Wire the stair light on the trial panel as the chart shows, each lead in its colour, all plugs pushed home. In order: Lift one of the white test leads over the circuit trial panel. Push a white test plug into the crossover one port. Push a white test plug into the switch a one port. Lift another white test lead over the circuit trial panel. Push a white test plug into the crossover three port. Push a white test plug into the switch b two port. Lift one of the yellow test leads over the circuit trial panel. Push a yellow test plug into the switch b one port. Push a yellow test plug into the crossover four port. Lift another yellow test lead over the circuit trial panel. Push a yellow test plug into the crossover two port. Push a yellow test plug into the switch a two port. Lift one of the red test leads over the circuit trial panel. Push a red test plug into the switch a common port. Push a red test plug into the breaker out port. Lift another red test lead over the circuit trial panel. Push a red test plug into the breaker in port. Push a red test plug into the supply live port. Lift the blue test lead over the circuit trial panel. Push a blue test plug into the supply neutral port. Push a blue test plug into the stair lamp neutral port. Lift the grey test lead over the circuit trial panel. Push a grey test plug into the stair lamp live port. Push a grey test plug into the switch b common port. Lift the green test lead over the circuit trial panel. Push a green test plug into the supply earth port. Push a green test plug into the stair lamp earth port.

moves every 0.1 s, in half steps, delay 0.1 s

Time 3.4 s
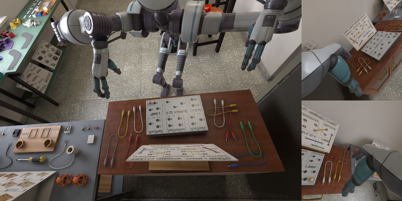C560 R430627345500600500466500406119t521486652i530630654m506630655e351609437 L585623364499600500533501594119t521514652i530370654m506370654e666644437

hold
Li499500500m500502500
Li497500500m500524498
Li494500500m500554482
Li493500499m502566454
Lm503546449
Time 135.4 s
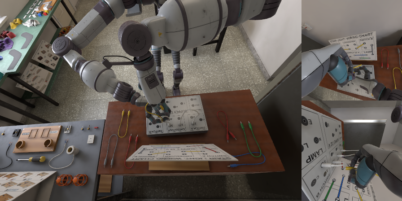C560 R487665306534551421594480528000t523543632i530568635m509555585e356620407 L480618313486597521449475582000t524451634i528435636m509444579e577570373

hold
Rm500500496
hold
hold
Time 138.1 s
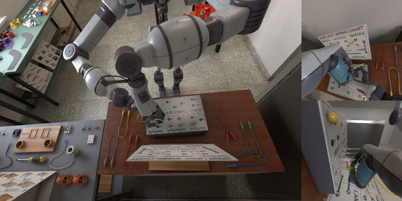C560 R479676305536547420593477528000t523543632i529568635m509556578e355639417 L470636310486597521449475582000t524451634i528435636m509444579e568579370

R500508500
R500510500
R500508500
R500506500
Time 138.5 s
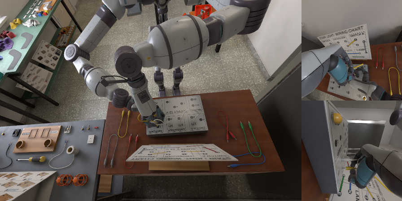C560 R479677305536547420593477528000t523543632i529568635m509556578e356640418 L470636310486597521449475582000t524451634i528435636m509444579e568579370

R500506500
hold
hold
hold
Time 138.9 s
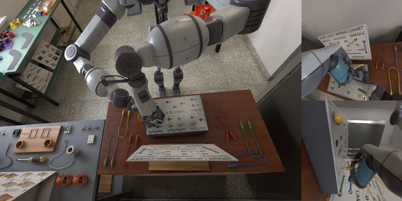C560 R479678305536547420593477528000t522543632i529568635m509556578e356641418 L470636310486597521449475582000t524451634i528435636m509444579e568579370

R498498500
R498492500
R500490500
R502492500
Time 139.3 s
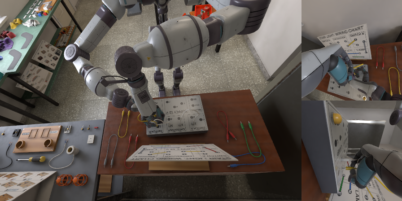C560 R478677305536547420593477528000t523543632i529568635m509556578e355640418 L470636310486597521449475582000t524451634i528435636m509444579e568579370

R502498498
R504502496
R504506496
R502508498
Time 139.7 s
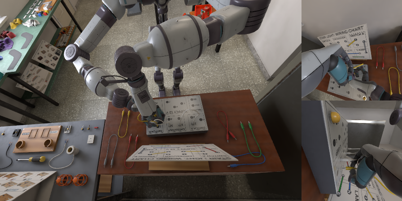C560 R479677305536547420593477528000t523543632i529568635m509556578e356640417 L470636310486597521449475582000t524451634i528435636m509444579e568579370

R500510500
R500510500
hold
hold
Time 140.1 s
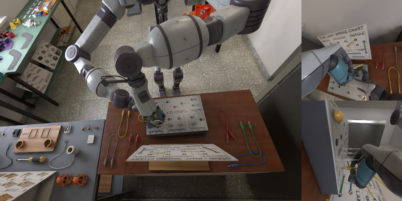C560 R479678305536547420593477529000t523543632i529568635m509556578e356641417 L470636310486597521449475582000t524451634i528435636m509444579e568579370

hold
hold
R500510502496500496500
R498516504490502492500
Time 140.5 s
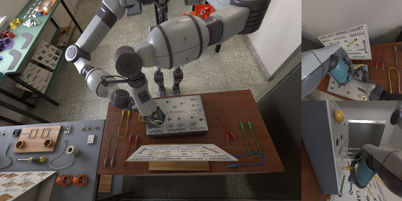C560 R479678305536547420593477529000t523543632i529568635m509556578e356642417 L470636310486597521449475582000t524451634i528435636m509444579e568579370

R496522504492506492500
R496520500498512494500
R500520498500520496500
R502520498500524498500
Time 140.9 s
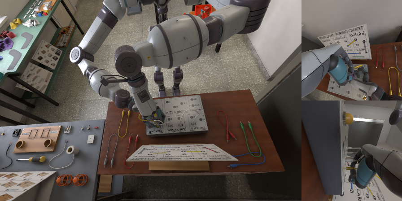C560 R479680305534542416593473524000t522544632i529568635m509556578e357649422 L470636311486597521449475582000t524451634i528435636m509444579e568579370

R500520498500516498500
R498518496500500498500e508526510
R498518498500486498500e521576532
R498516498500480500500e529590535
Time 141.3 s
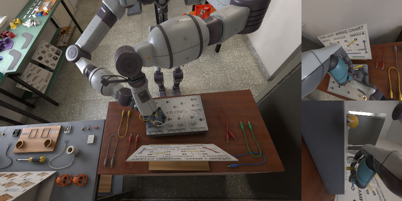C560 R479681305529542414594471518000t521544631i529568635m509556578e356643420 L470636311486597521449475582000t524451634i528435636m509444579e568579370

R498520496500478500500e531580527
R498520496500486500500e522550514
hold
hold
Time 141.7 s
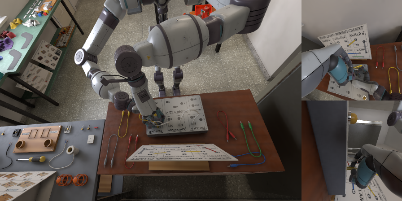C560 R479682305539542418591471529000t520544631i529568635m509556578e360656424 L470636311486597521449475582000t524451634i528435636m509444579e568579370

hold
R500508498i502484491m500500501 L504502498
R498500500t505507498i501492495m500499504 L510502500
R498500500t504494502i499510499m500498509 L520500504
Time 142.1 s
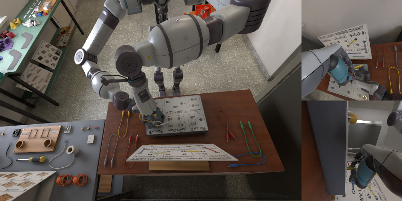C560 R479682305539542418591471529000t520544631i528568636m509556579e360656424 L470636311486597521449475582000t524451634i528435636m509444579e569579370

R500500500t502484501i497520500m500499508 L526498509
R500500502t502481502i497519500m500500508 L534496513
R500496506t501486501i496519500m500500507 L536496515
R492488522t501494500i497513498 L536498515
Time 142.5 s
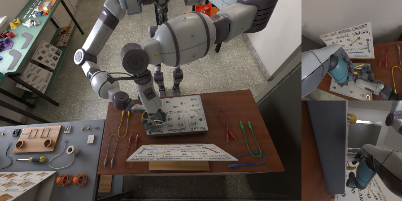C560 R478681305539542418591471529023t523528633i525588635m509554589e359655425 L476635313486597521449475582000t524451634i528435636m509444579e574579371

R481478542i498509499 L530500513e532494509
R471458561504502498500 L522500508
R470442567508504498500i499500500e437416531 L514498508
R481448550510506498500i500497500e450416513
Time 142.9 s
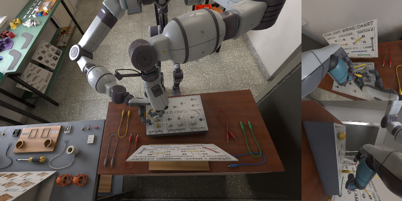C560 R474675315538543418591470527031t524525633i524599634m509554593e353650430 L482635315486597521449475582000t524451634i528435636m509444579e581579373

R493466524510506498500i500496500e472436497
R504482512512504498500i501495500e484450488
R502478506510506498500i501495500
R502478508510506498500 L500500498
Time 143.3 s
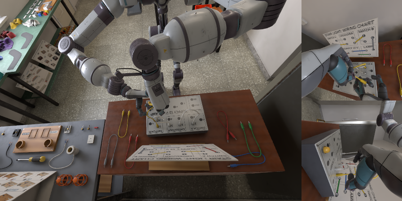C560 R473668321535549420592467521029t524525633i524594634m509554593e345635430 L482635316486597521449475582000t524451634i528435636m509444579e582579373

R498476510510506498500
R504480512510504498500
R506486508508504498500
R504490506508504500500
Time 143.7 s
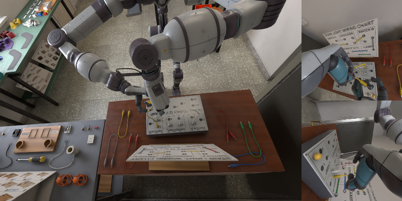C560 R473664323533553422592464514028t524525633i525591634m509554593e343619426 L482635316486597521449475582000t524451634i528435636m509444579e582579373

R500490504508504500500
R500486504508504500500
R502488506508504500500
R500488506508504500500
